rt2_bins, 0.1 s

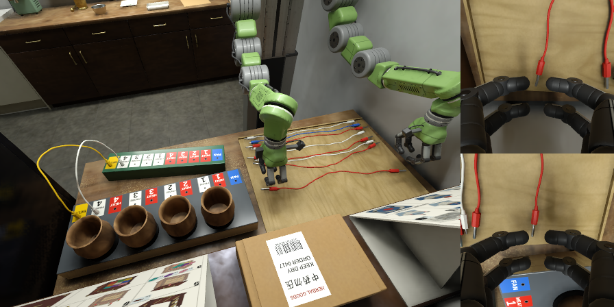R 647 -243 955, 6 0 -100, 100 -1 6, 17, tips 18 -17 131, 18 17 130, -18 16 130, -18 -16 130. L 672 236 955, 6 0 -100, -100 1 -6, 18, tips 18 17 131, 18 -17 131, -18 -17 131, -18 17 131. Base. Camera 1037 -430 1544, -66 10 -75, 19 98 -4

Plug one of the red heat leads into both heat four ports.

0 128 133 122 128 130 125 219 128 128 128 128 128 128 128 128 128 128 128 128 128 124 122 128 130 123 219 128 128 128 128 128 128 128 128 128 128 128 128 128 128 128
